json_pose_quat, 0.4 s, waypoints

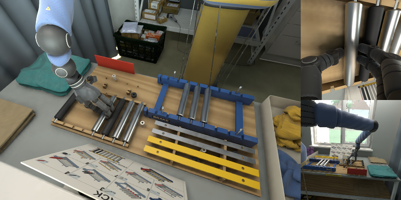R 795 -527 42, 3 33 -94, 7 94 33, 29, tips 0 -26 177, 15 25 178, -15 25 179. Base. Camera 1105 -225 653, -57 -14 -81, -24 97 0
{"arm": {"position": [0.795, -0.527, 0.042], "rotation": [0.010, 0.037, 0.985, 0.170], "gripper": 0.029, "thumb": [0.000, -0.026, 0.177], "index": [0.015, 0.025, 0.178], "middle": [-0.015, 0.025, 0.179]}, "base": [0.000, 0.000, 0.000]}

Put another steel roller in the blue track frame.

{"arm": {"position": [0.795, -0.527, 0.047], "gripper": 0.011, "thumb": [0.000, -0.005, 0.169], "index": [0.015, 0.008, 0.173], "middle": [-0.015, 0.007, 0.172]}}
